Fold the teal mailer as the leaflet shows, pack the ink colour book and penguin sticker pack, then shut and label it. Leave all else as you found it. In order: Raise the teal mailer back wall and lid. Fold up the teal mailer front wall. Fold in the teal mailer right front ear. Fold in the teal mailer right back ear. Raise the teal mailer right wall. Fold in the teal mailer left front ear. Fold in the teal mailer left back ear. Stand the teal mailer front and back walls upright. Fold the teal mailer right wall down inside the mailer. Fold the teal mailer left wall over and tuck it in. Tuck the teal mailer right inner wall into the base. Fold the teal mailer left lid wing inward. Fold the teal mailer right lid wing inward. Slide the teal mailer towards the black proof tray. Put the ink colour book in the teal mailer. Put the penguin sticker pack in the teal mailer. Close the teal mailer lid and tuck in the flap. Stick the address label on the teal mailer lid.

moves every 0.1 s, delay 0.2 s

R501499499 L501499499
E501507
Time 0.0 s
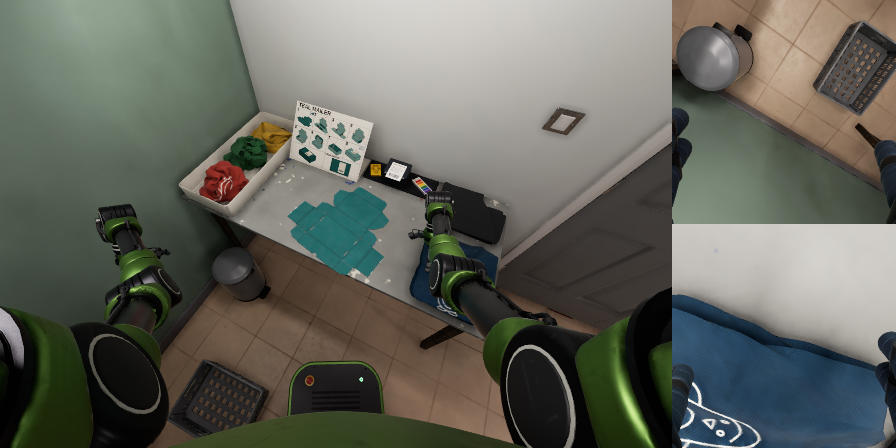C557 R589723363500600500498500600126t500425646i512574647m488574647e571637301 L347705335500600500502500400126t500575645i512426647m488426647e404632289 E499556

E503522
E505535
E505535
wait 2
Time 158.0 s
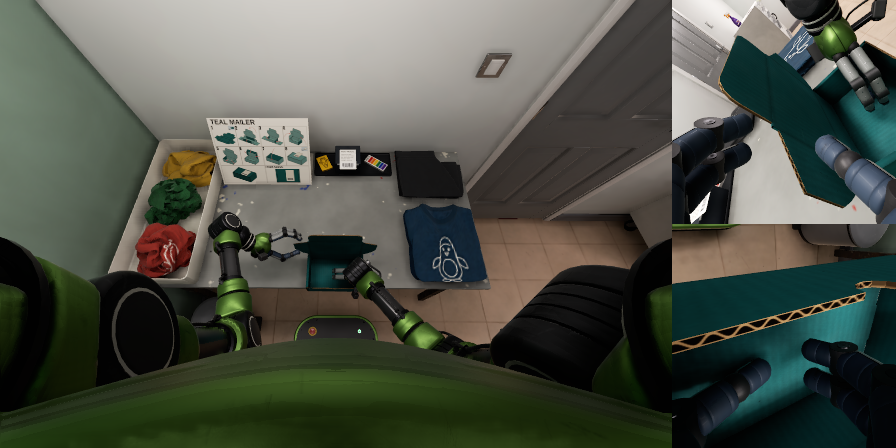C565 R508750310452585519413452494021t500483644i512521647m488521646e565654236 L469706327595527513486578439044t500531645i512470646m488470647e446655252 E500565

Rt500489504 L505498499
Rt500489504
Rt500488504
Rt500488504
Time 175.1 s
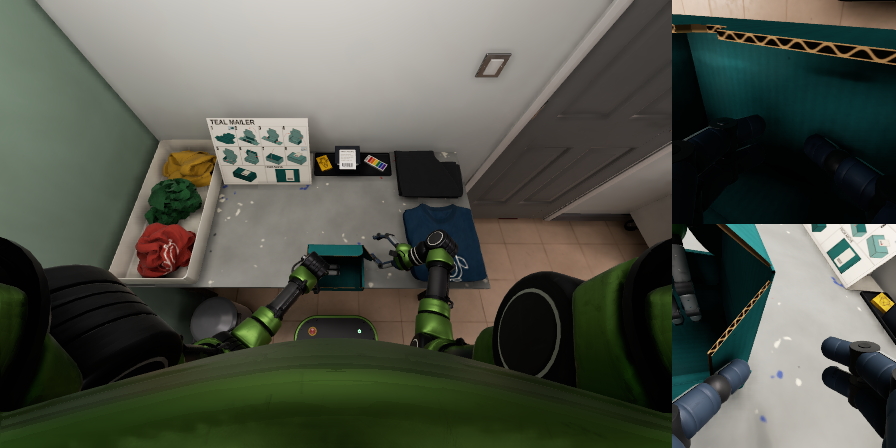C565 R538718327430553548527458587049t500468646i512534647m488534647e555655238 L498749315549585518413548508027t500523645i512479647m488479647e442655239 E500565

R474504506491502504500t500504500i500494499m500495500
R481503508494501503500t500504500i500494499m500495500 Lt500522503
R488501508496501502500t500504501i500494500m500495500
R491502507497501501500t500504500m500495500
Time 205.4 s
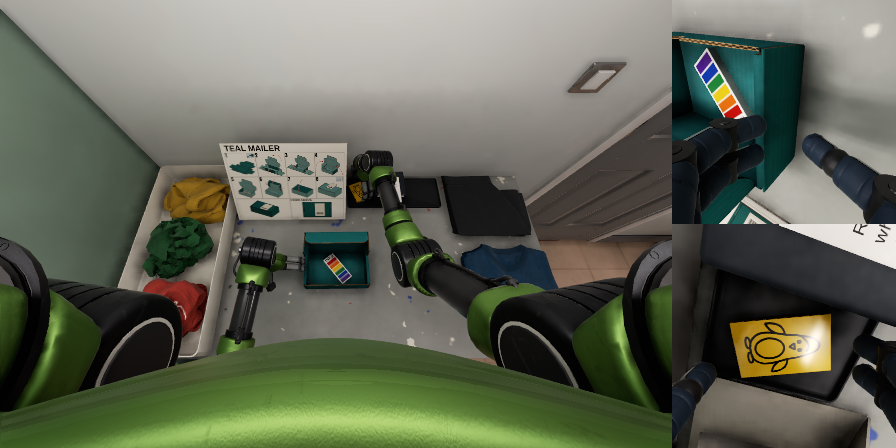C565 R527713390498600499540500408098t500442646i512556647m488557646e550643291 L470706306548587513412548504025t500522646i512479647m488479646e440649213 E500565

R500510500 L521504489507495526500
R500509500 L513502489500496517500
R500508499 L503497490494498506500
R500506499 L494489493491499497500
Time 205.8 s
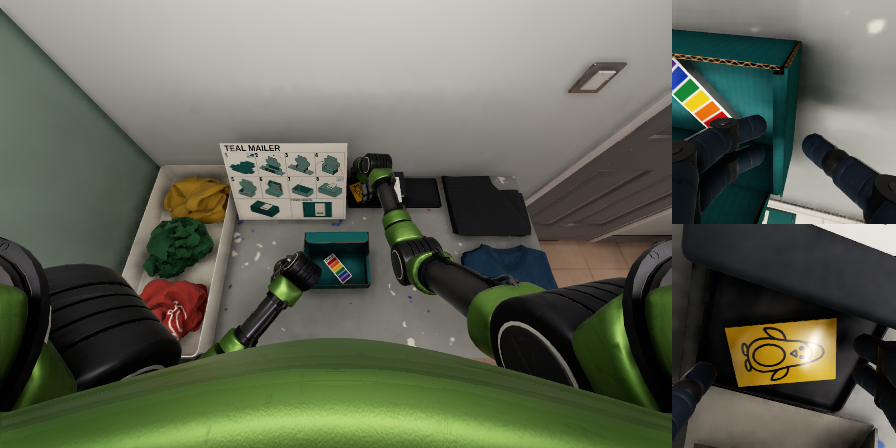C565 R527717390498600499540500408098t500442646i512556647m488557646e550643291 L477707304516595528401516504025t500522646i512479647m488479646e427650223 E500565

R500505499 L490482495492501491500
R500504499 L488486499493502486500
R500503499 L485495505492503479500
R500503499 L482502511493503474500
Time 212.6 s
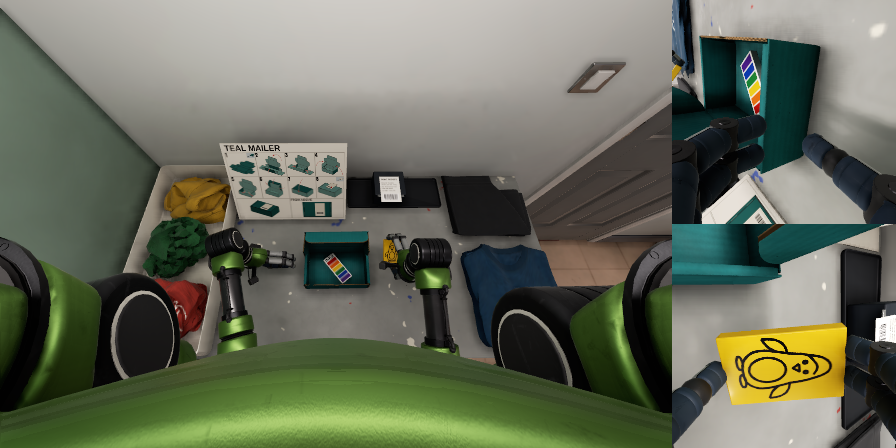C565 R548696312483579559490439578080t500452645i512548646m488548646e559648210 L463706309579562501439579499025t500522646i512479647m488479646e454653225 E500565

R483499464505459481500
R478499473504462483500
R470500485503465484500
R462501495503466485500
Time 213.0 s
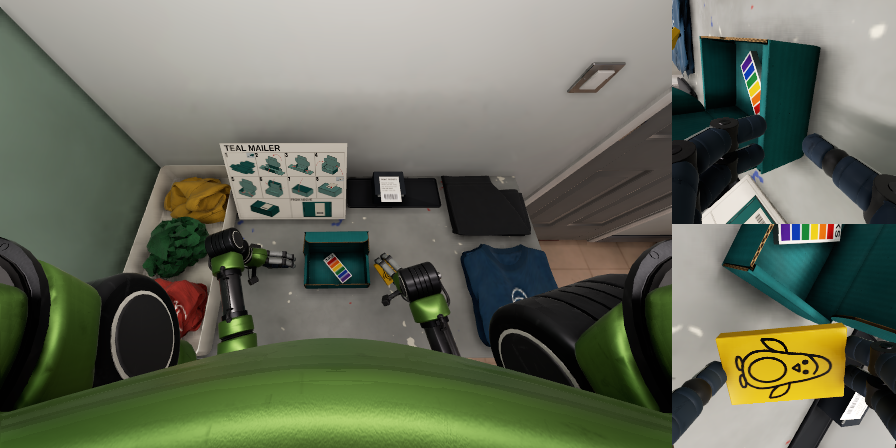C565 R543695298473580553440443556080t500452645i512548646m488548646e572640197 L463705309579562501439579499025t500522646i512479647m488479646e454653226 E500565

R452502505502465483500
R443502511502462481500 L500500500
R435504515502459477500
R433506516502457475500
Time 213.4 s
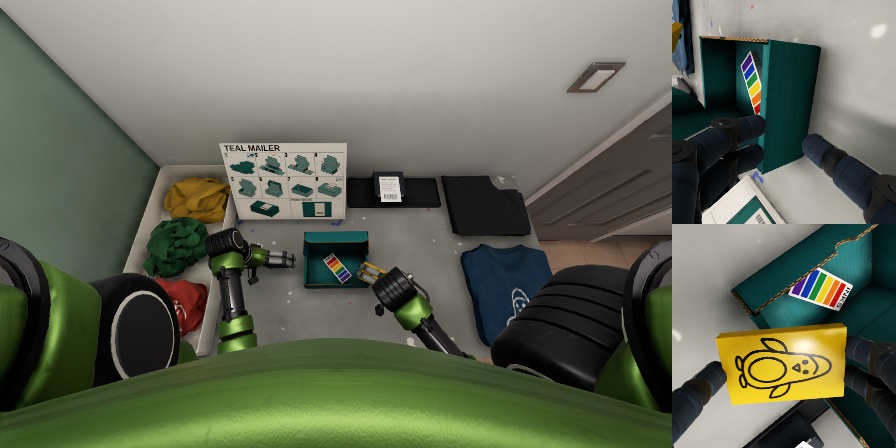C565 R530696296469584544413456523080t500451645i512548646m488548646e588642208 L463705309579562501438579499025t500522646i512479647m488479646e453653226 E500565

R438509517502459475500
R449510518501464477500
R466509521499472479500
R482507522497479482500
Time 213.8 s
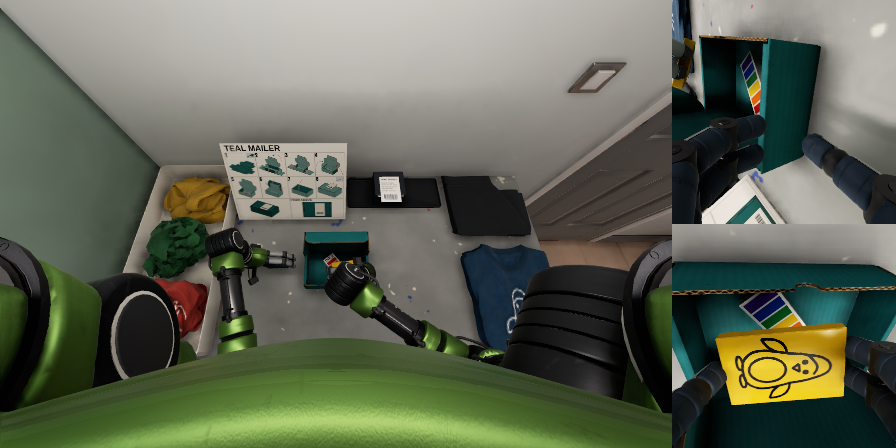C565 R509698302476592532404483476080t500452645i512548646m488548646e579652231 L463706309579562501438579499025t500522646i512479647m488479646e454653225 E500565

R497504517496488489500
R505502510497496495500
R507500504499500500500
hold
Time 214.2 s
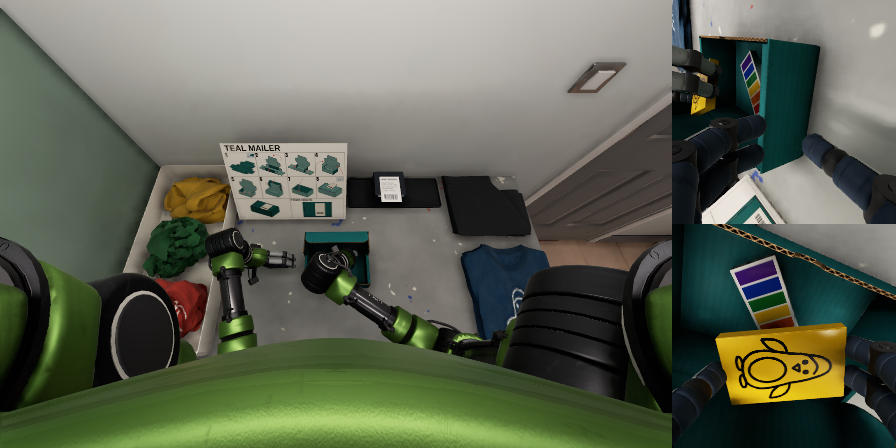C565 R503701308488596524411500454080t500452645i512548646m488548646e567655240 L463706309579562501438579499025t500522646i512479647m488479646e454653225 E500565

hold
hold
hold
hold
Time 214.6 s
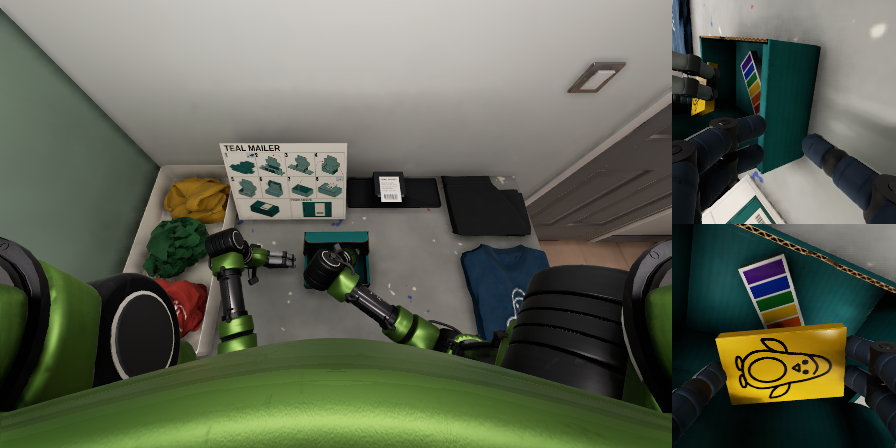C565 R504701309487596524411499455080t500452645i512548646m488548646e567655240 L463706309579562501438579499025t500522646i512479647m488479646e454653225 E500565

hold
R501500500
hold
hold
R501500499
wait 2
R501522499
R502542499500499500500
R502549498
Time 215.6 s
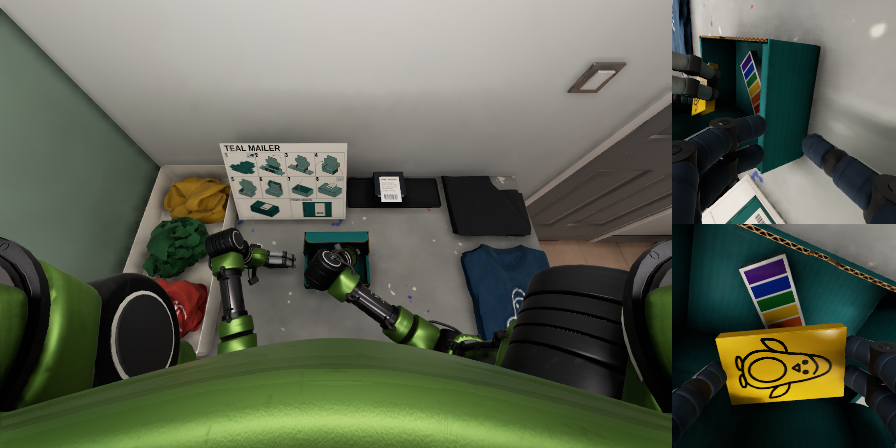C565 R504701309487596524411499455080t500452645i512548646m488548646e567655240 L463706309579562501438579499025t500522646i512479647m488479646e454653225 E500565

R501539499
R500526499
R500517500
hold
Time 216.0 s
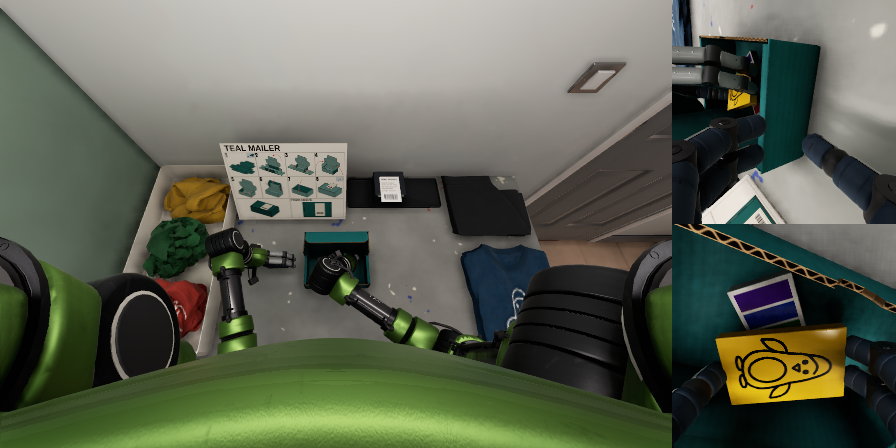C565 R505716309487596524411499454080t500452645i512548646m488548646e567655239 L463706309579562501438579499025t500522646i512479647m488479646e454653225 E500565

R500502499
R500500499
hold
hold
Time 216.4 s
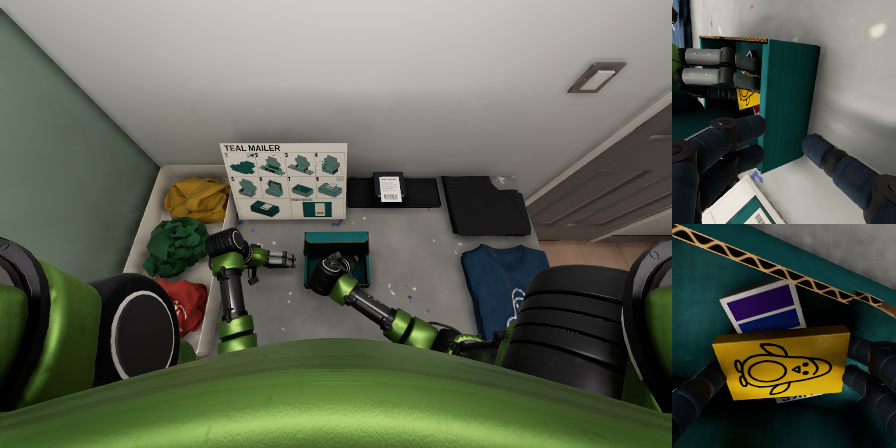C565 R505719309487596524411499454080t500451645i512548646m488548647e567655240 L463706309579562501438579499025t500522646i512479647m488479646e454653225 E500565

R500499499t500508500i500494500m500493500
R500497499t500499500i500500501m500499500
R500492499t500499500i500502500m500502500
R501485499t500498500i500503500m500503500
R501472499t500497500i500504500m500504500
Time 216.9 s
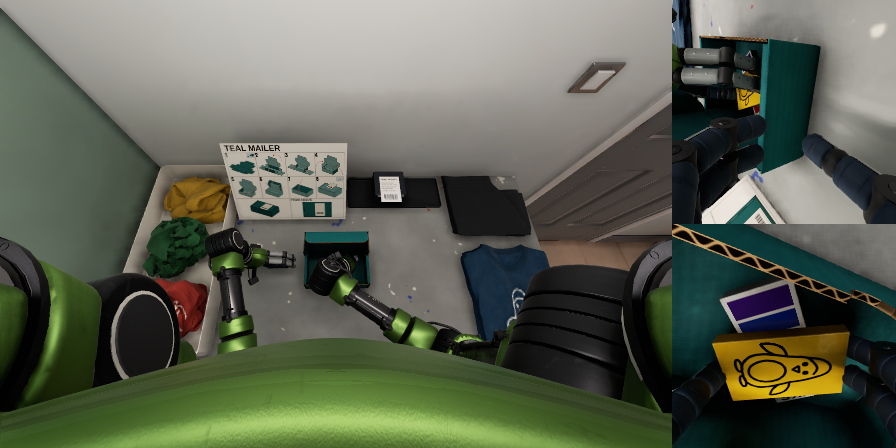C565 R504719309487596524411499454081t500450645i512549646m488548647e567655240 L463706309579562501438579499025t500522646i512479647m488479646e454653225 E500565

R501462499t500493500i500506500m500506500
R501466499t500494500i500504500m500504500
R500478500t500497501
R500490500
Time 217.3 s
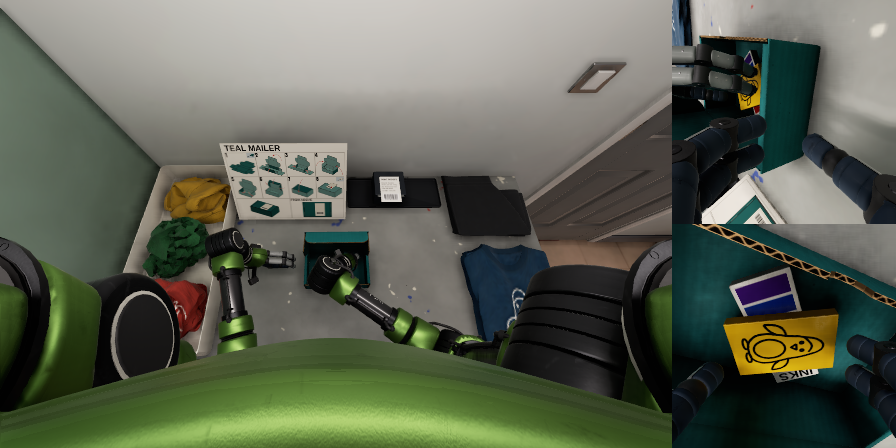C565 R505711309487596524411499454089t500447645i512553647m488553647e567654239 L463706309579562501438579499025t500522646i512479647m488479646e454653225 E500565

hold
hold
hold
R499482494501498500500t500504500i500495500m500496500
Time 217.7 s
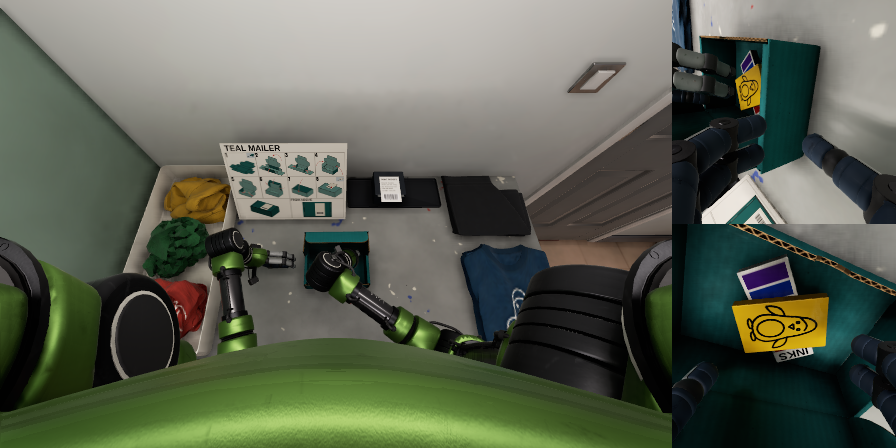C565 R505705309487596524411499454094t500444646i512555646m488555647e567655239 L463706309579562501438579499025t500522646i512479647m488479646e454653225 E500565

R497465488502495500500t500511500i500487500m500488500
R493455480502489501500t500511500
R491457475503484502500t500511500i500488500m500488500
R490456474503481503500t500511500i500488500m500488500
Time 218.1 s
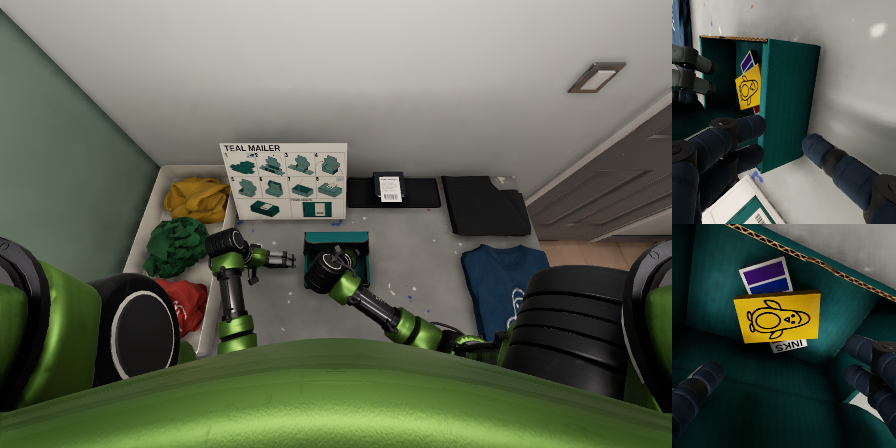C565 R504698307486596525413500451081t500450646i512548646m488548647e568654239 L463706309579562501438579499025t500522646i512479647m488479646e454653225 E500565

R490454475503480503500t500512500i500488500m500488500
R490453481502480503500t500511500i500495500m500495500
R490457486501481502500t500505500i500495500m500495500
R491462491500483501500t500502500i500498500
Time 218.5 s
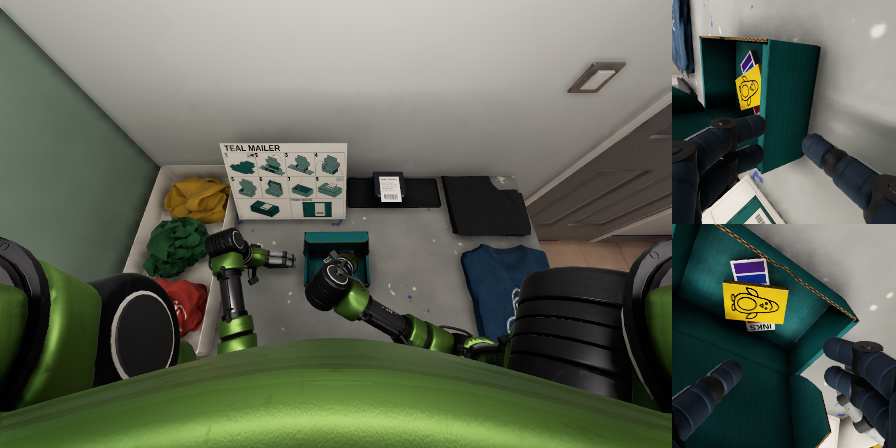C565 R500683299478595524425499433055t500463646i512534646m488535647e573654238 L463706309579562501438579499025t500522646i512479647m488479646e454653225 E500565

R491466494499485501500t500508498i500492499m500491499
R491469499499486500500t500504499i500498500m500498500
R490472503498486500500t500509498i500494499m500494499
R490477511497486500500t500497501i500502501m500502501
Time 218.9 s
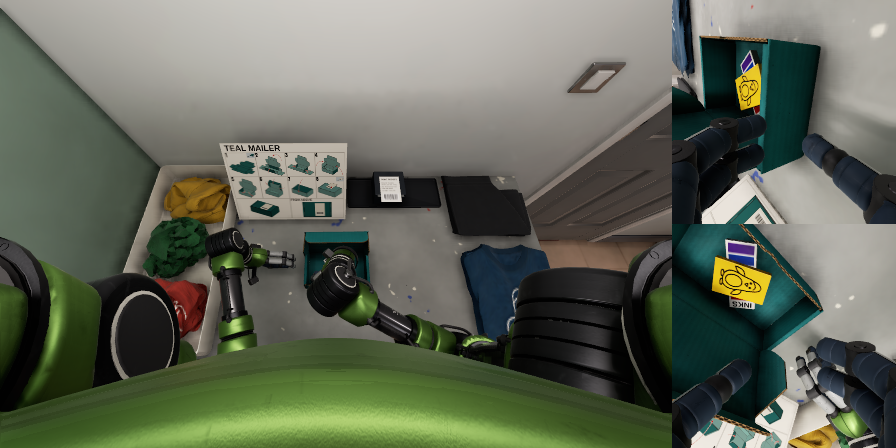C565 R497670296472594519440498420043t500470645i512530646m488529646e573654239 L463706309579562501438579499025t500522646i512479647m488479646e454653225 E500565

R491483517495486501500m500502500
R492489523494486501500
R493495527493486502500i500501500 L501500499
R493500532492484503500 L505502497
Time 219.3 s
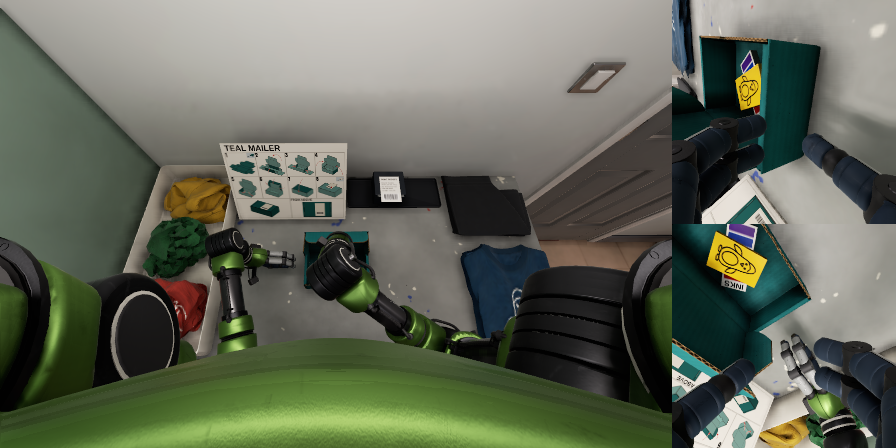C565 R493662300469595510455494411043t500470645i512530647m488530647e566655241 L463706309579562501438579499025t500522646i512479647m488479646e454653225 E500565

R493503537491482504500 L510504495
R493505545489479506500 L520508489
R493507551488477507500 L527512485
R493509552487476507500 L527514486
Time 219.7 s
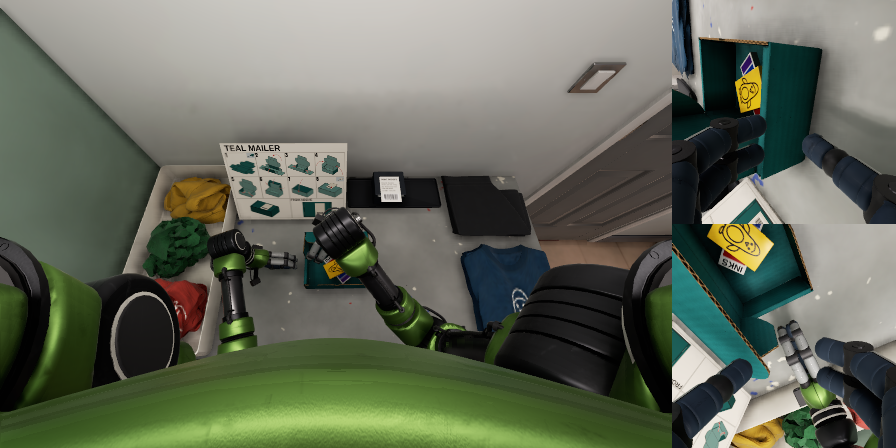C565 R491663310466594493473484405045t500468646i512530647m488531646e557655246 L465706308579562501438579499025t500522646i512479647m488479646e454652224 E500565

R494510546488479507500 L519514491500499500500
R495508527492487504500 L508511498
R496506507496495501500 L500507501
R497503495 L497504501
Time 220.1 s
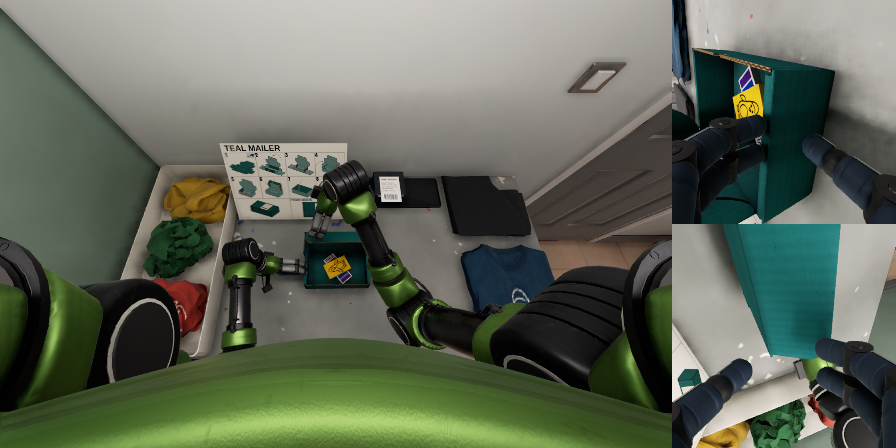C565 R488666327464588470501468405045t500468646i512530647m488531646e548653261 L473711304579562502438579499026t500522646i512479647m488479646e452651219 E500565

Lm500503500
L500502501i500504500
Li500506499m500506499
hold
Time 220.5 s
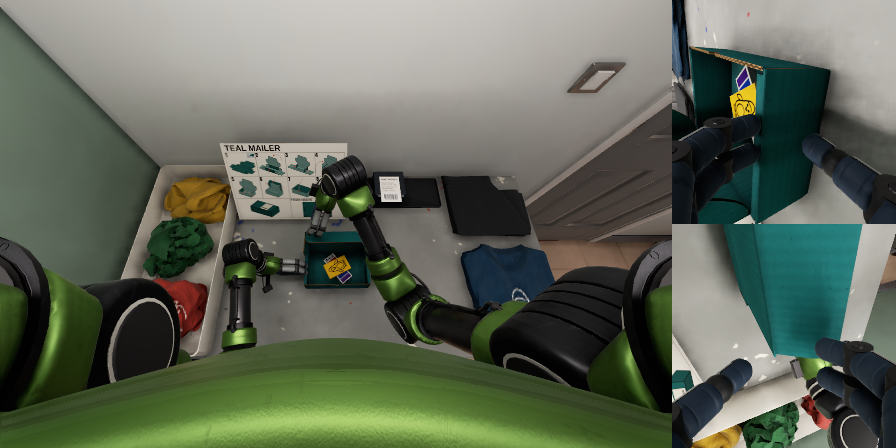C565 R487667327465588467503466406045t500468646i512530647m488531646e547653264 L472712305579561502439579499029t500522646i512475647m488475647e452651220 E500565

Li500507499m500507499
L499498500i500508499m500508499
L499496500
R501501497 L499498500i500508499m500508499
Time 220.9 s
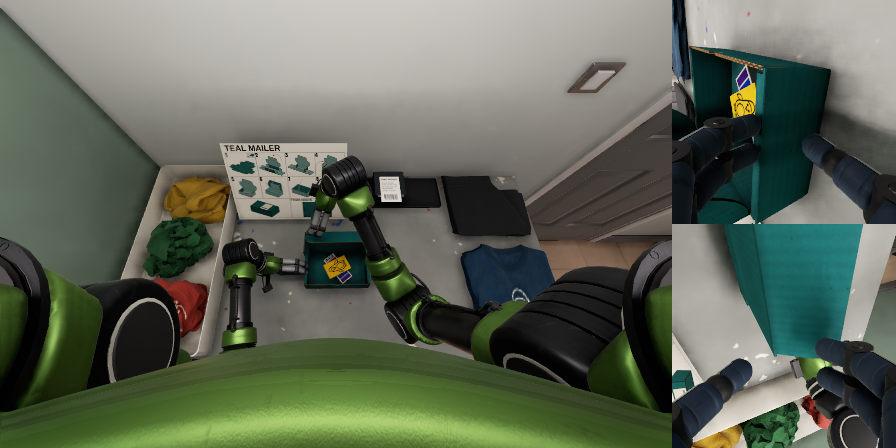C565 R487667327465588467502466406045t500468646i512530647m488531646e547653264 L472712305579561502439579499029t500522646i512475647m488475647e452651220 E500565

R501504494500500499500 L499503500i500507498m500507498
R501510486500501499500 L499506500i500506498
R501516477 L499506500
R501520468
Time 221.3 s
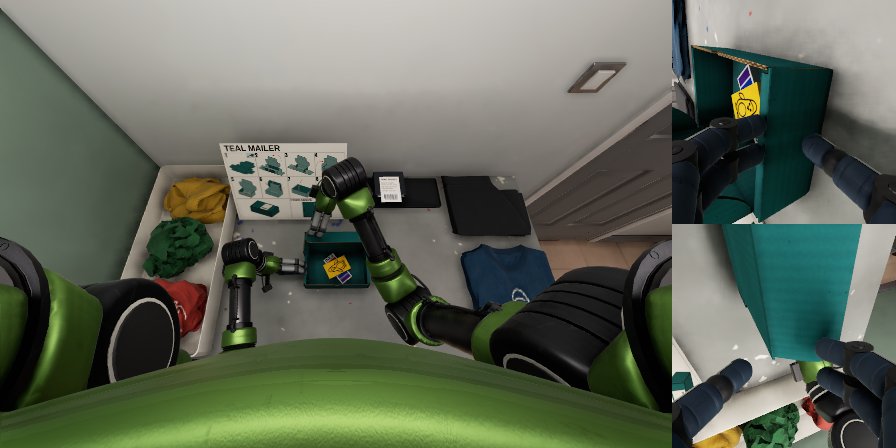C565 R487668326465588467502466406045t500468646i512530647m488531646e547653263 L472711305579561502439579499026t500522646i512479647m488479647e452651219 E500565

R502521462 L500503499m500508498
R502521464500499499500 Li500509498
R501522468501499498500i500501500 Li500510498m500509498
R500523475504499497500 Lm500509498
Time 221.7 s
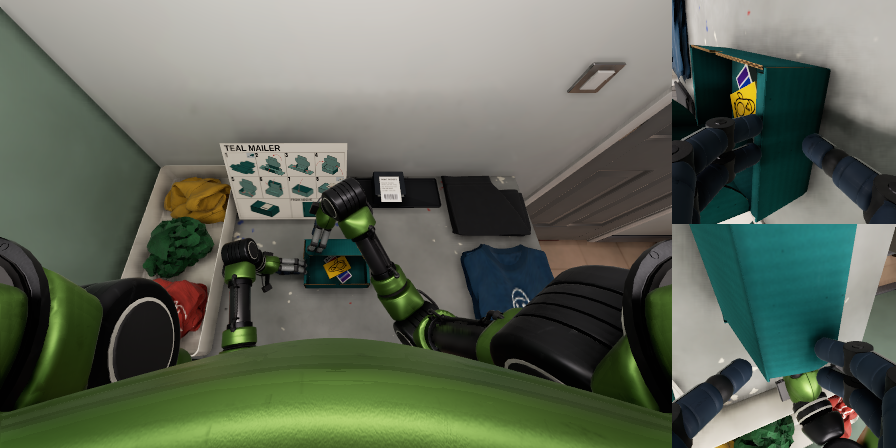C565 R487673317465588468501466406045t500468646i512530647m488531646e552655255 L472712305579561502439579499028t500522646i512477647m488477647e452651220 E500565

R500524480507499497500 Lm500510498
R500521487514498497500 Li500510497
R500516492519498498500 Li500511497
R500510497515499499500i500497500 Lm500510498
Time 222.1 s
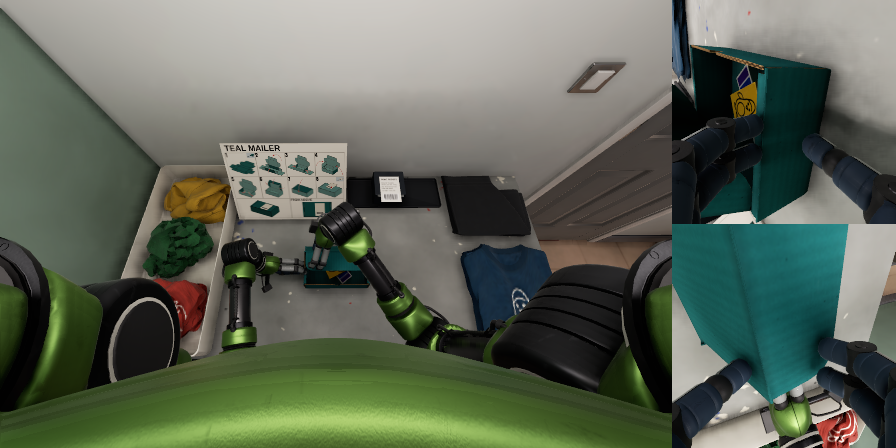C565 R488681308468590471501470405047t500468646i512532647m488531646e558655246 L472712305579561502439579499027t500522646i512477647m488477647e452651220 E500565

R500507500t500501500
R499504502501501500500i500496500 Li500511497m500510497
R499503502 Lm500510497
Li500511497
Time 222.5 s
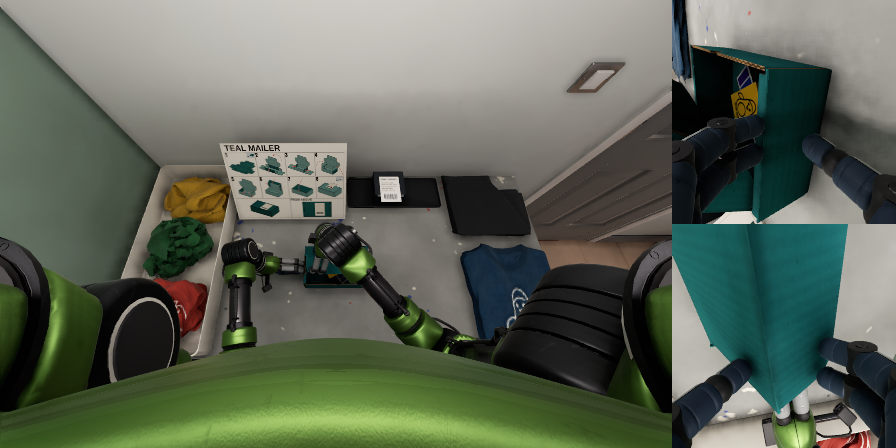C565 R488685307470594486502486401047t500468646i512533647m488531646e564655240 L472712305579561502439579499026t500522646i512478647m488478647e452651220 E500565

R499501501500500500500i500495499 Lm500510498
hold
R499503500502500500500 Lm500511498
R499514497509500498500i500495499 Li500512498
R499527492517500496500t500500499i500494499 Li500512497m500511497
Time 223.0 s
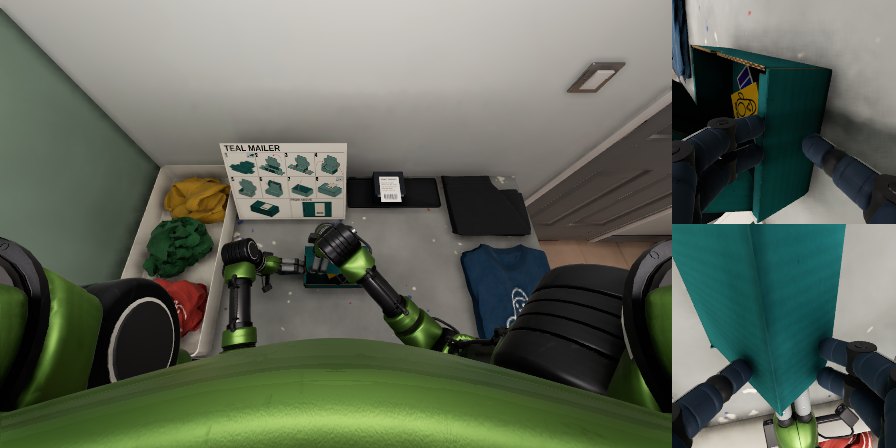C565 R487686307470594485502485401046t500468646i512532647m488531646e564655240 L472712305579561502439579499026t500522646i512478646m488478647e452651220 E500565

R499534487524499496500
R499531485526497497500 Li500512497
R500521489520498499500i500494500
R500513496510500500500t500502500i500497500m500498500
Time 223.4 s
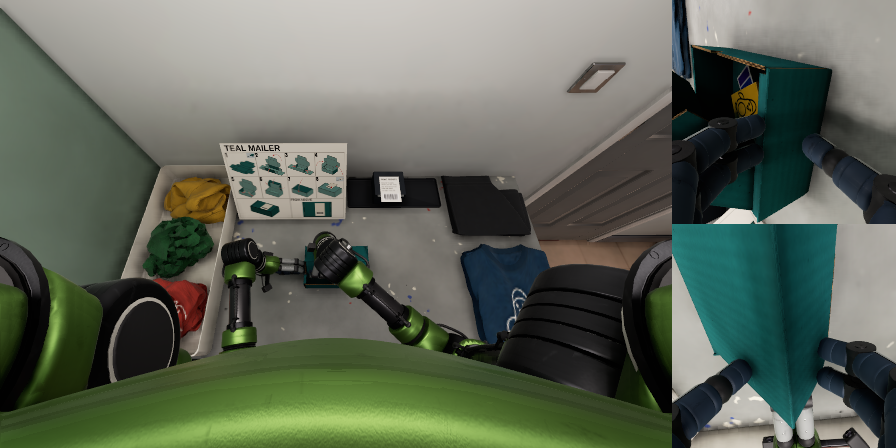C565 R487692305473596500501501400046t500468645i512531646m488531646e570654237 L472712305579561502439579499026t500522646i512478647m488479647e452651220 E500565

Rt500508500m500496499
R500508501499501500500i500500501
Rt500507500
Ri500497500 Li500510497
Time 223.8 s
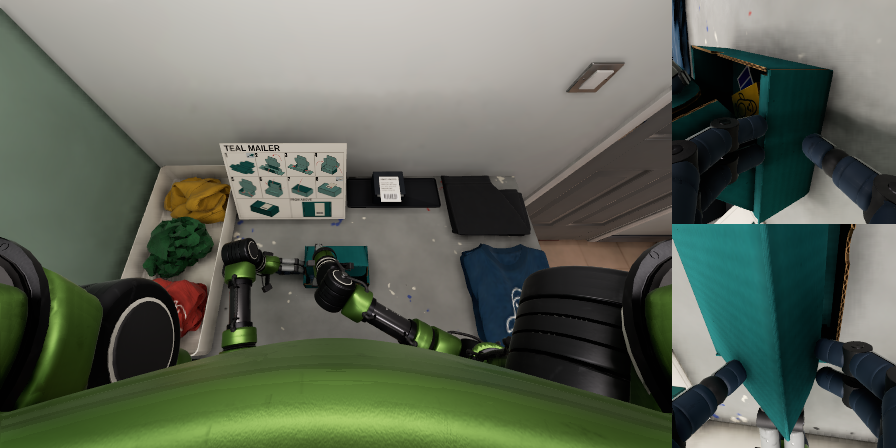C565 R487696303474595518502519402047t500466644i512529646m488529646e577653236 L472712305579561502439579499025t500522646i512480646m488479646e451651220 E500565

hold
R500510499
R500518494501500499500
R500527490504500500500
R500525491505500500500i500495499m500497500 L499504500i500510498
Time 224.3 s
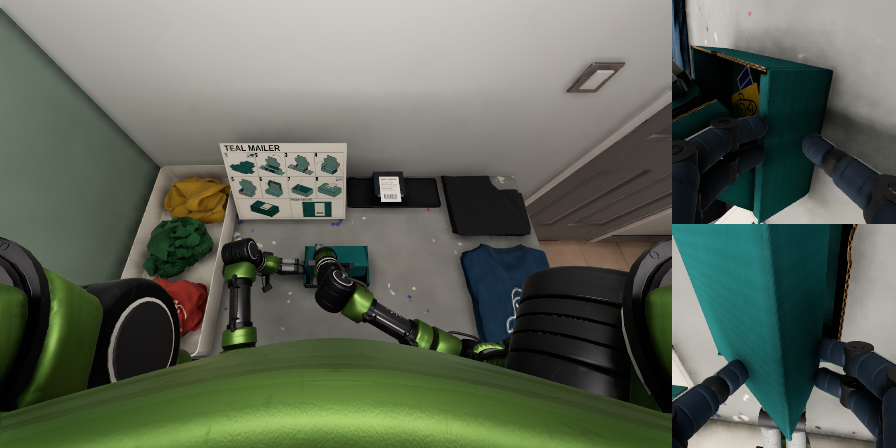C565 R487696303473595518502519402046t500467645i512530646m488528646e578652235 L472712305579561502439579499025t500522646i512480646m488479646e451651220 E500565

R500519494i500496499m500497500
R500511497495501499500t500502500i500497499m500498500
R501505496486502499500t500501500i500497499 Li500510497
R499497492474500500500i500497499m500498499
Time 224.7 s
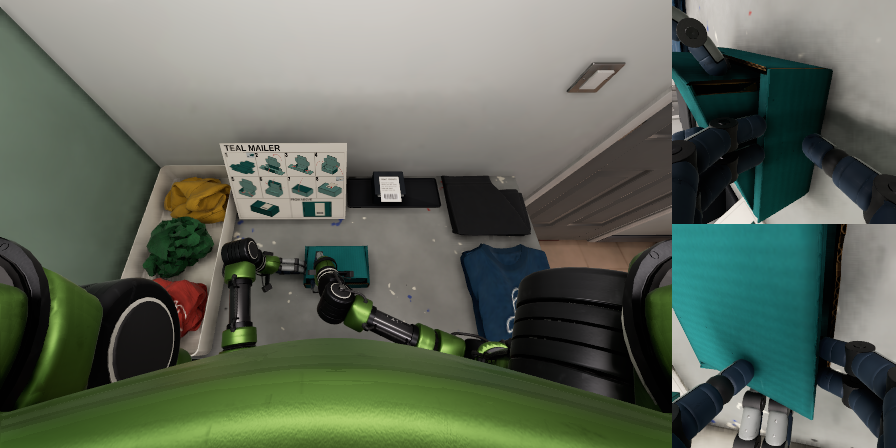C565 R487702300473594523502524403044t500470645i512531647m488530646e581652236 L472711305579561502439579499025t500522646i512479647m488479647e452651220 E500565

R497491487466497501500t500504499i500495499m500496499
R497495483470497501500t500506500
R499503483479499499500t500500501i500501501m500502501
R501512487490501498500
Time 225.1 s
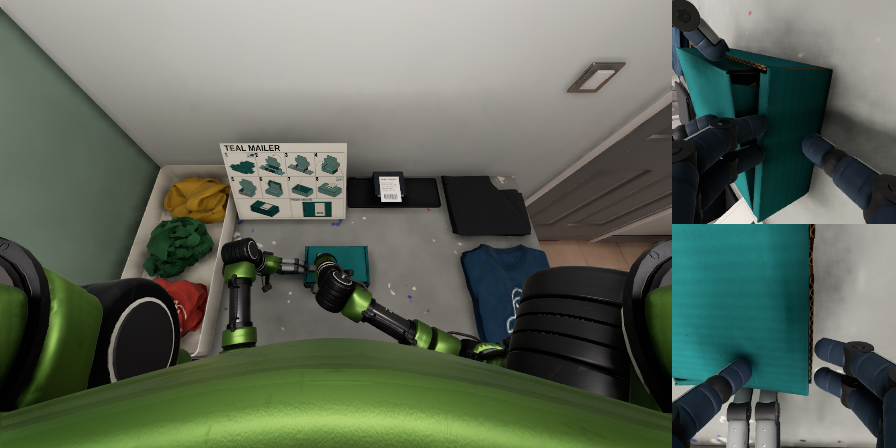C565 R487703297473596501502502400043t500469645i512529646m488528646e576653235 L472711305579561502439579499025t500522646i512479646m488479647e452651220 E500565

R501514494t500496501
R501510499501501499500i500501500
Lm500510498
hold
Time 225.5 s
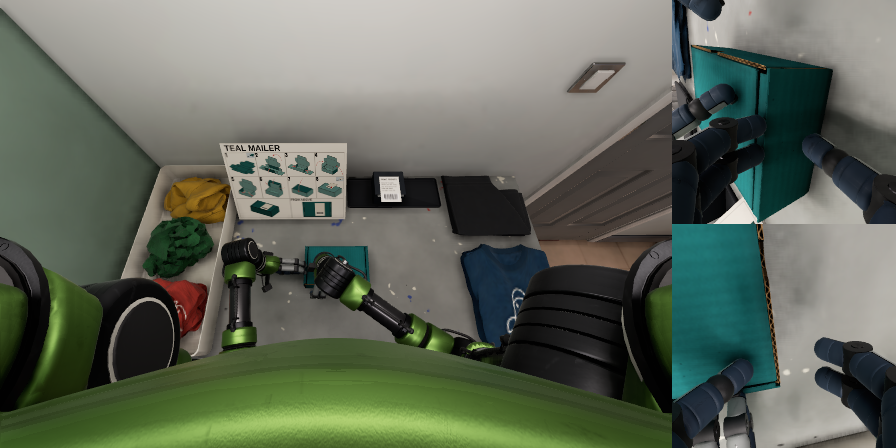C565 R487705292474595484503484401044t500469646i512530647m488530647e573653236 L472711305579561502439579499025t500522646i512479646m488479647e452651220 E500565

hold
R500500500t500498501 L500500500500500500500m500510497
Rt500497501
hold
Li500508498
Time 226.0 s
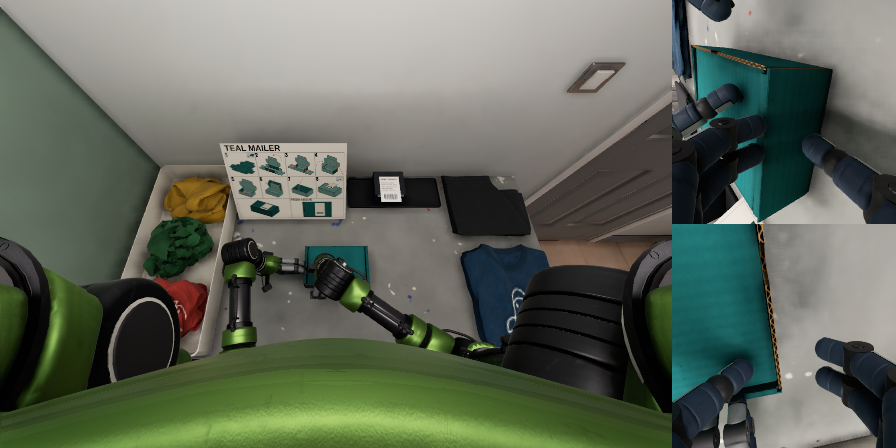C565 R487706292475596485502485401044t500469645i512530647m488530647e574653236 L472711305579561502439579499025t500522646i512479646m488479647e452651220 E500565

Lm500507498
Li500507498
R500501501t500498500 L498503500i500506498m500506498
R500501502501500500500 L498505500499500501500
L498506500m500505498
R499501502 Li500506499
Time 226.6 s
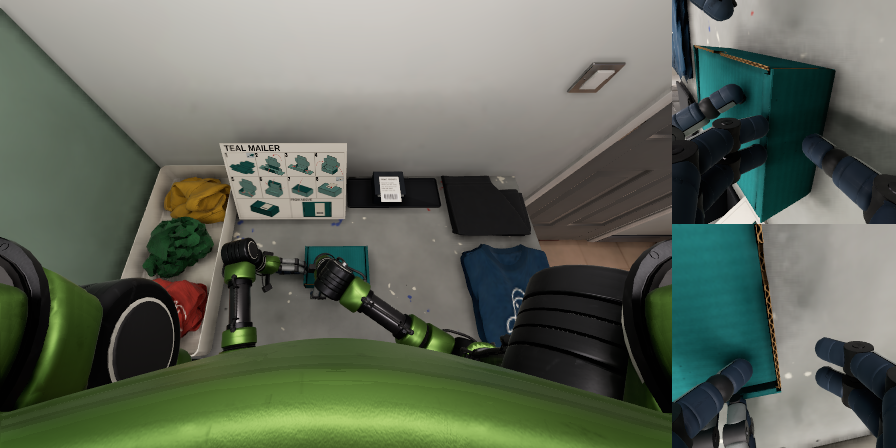C565 R487705292475596485502485401045t500469646i512530647m488530647e574653236 L472711305580561502439580499024t500522646i512481646m488481646e452651220 E500565

hold
Rt500497500
Li500508498
Rt500499500i500499500m500499500 Lt500499500i500507498m500506499
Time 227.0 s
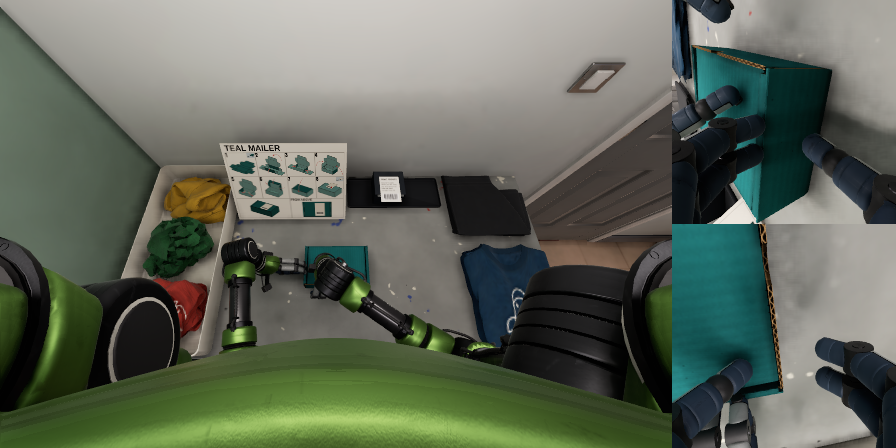C565 R487706292475596486502486401045t500469646i512530647m488530647e574653236 L472712305580561502439580499026t500522646i512478647m488478646e452651221 E500565

R501493502500502501500t500504500i500495500m500495500 L499495500501501503500t500497499i500505499m500504499
R503482504500505503500t500509500 L498482502503503504500t500494498i500506499m500505499
R510478511500512507500t500505500i500495500m500495500 L496474507508509510500i500505499m500504499
R518484518501522513500t500505500i500495500m500495500 L493473513514516516500t500495498i500504499m500503499
R528492527501532519500t500501500i500499500m500499500 L492475517521522524500t500496499i500503499m500503499
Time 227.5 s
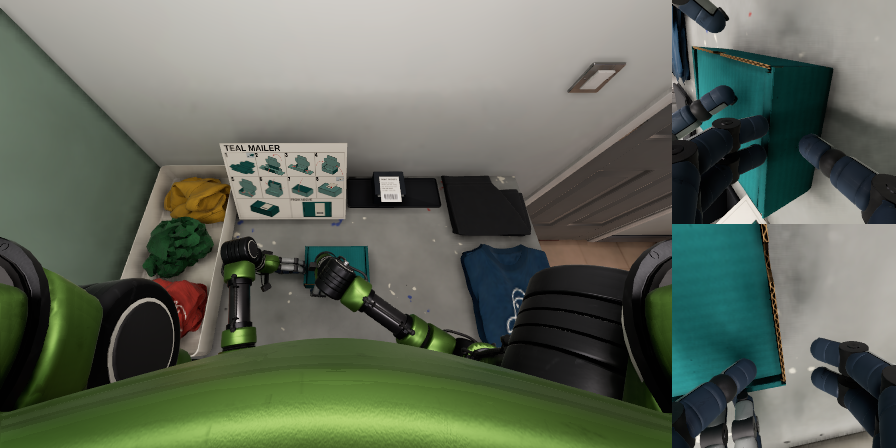C565 R488703293473595487500486401039t500471645i512527647m488527647e574653235 L472710305578562502438578500021t500519645i512481646m488480646e452651219 E500565

R536494533501541525500t500508498i500495498m500494498 L492476521526527530500t500501501i500501500m500501500
R540495537501546528500t500502500i500497500m500498500 L494477521527527532500t500496499i500504499m500504499
R541497537501547529500t500506498i500494498m500494498 L497481519526526530500t500505502i500498501m500498501
R540500537500546528500t500499501i500499501m500500501 L498487514520520524500i500497501
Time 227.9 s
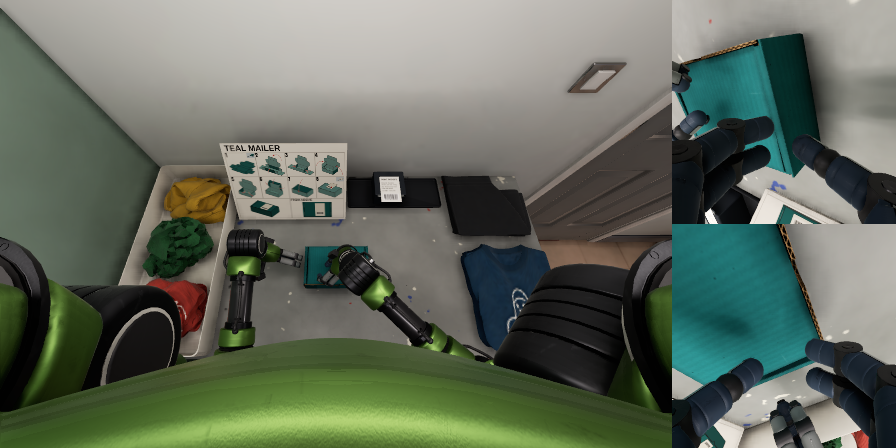C565 R497699303449586502466482408027t500478645i512522646m488522646e579651226 L468701311557582501423553536014t500515644i512484645m488483645e448651218 E500565

R538502536500544528500t500505499i500498499m500497499 L498494509514514517500t500505502m500497502
R537503535500543527500t500498501i500502501m500502501 L498499503506506508500m500499501
R537504535500542527500t500498501 L499505498499498499500
R537505535500542527500 L500506496496495495500
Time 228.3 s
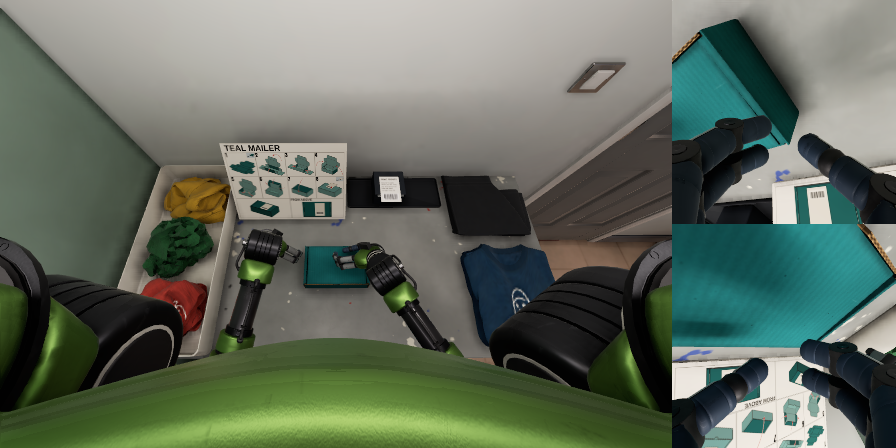C565 R510698316433566535432464436022t500481644i512520646m488519646e578647213 L467697317534593511424520562019t500519645i512482646m488482646e440650217 E500565

R537506535500542528500
R537506535500541529500 L500502498498498498500
R537505535500541529500 L500500499
R536505535500541529500
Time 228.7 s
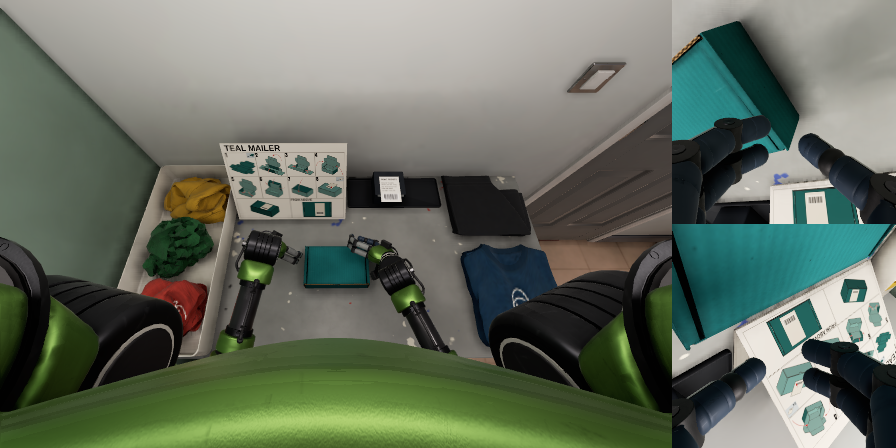C565 R522699329440545567425440473026t500478645i512521646m488521646e573646208 L467698316537592509423525559020t500519646i512482646m488482647e441650216 E500565

R536506535500541529500
R535506536500540530500
R536507536501540530500
R535507535501540530500
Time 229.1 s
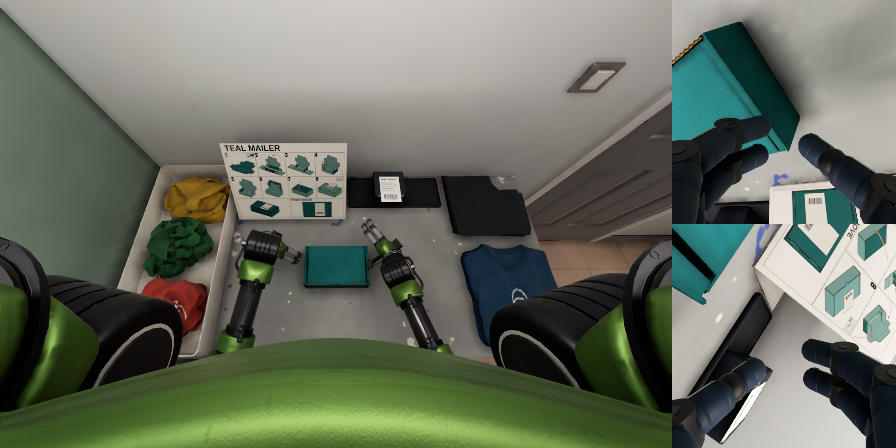C565 R535701342466528590445417505026t500478646i512521646m488521646e568648211 L467698315537592509423525558020t500519646i512482646m488482647e441650217 E500565

R534507535502540529500
R531506533502537527500
R527505530502534524500
R518502520501523517500
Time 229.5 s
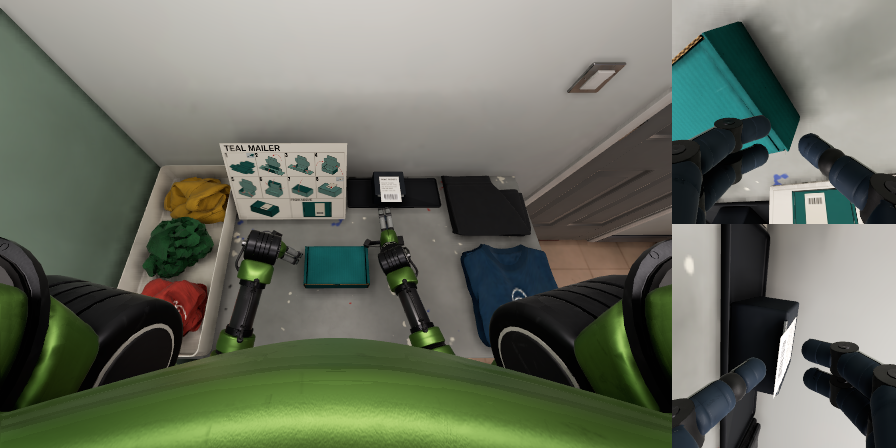C565 R548703354502520598484403520026t500478646i512521646m488521646e564652221 L467698315537592509423525558020t500519646i512482646m488482647e441650216 E500565

R507500509500510507500
R500499500500500500500 L500500499
R498498498
hold
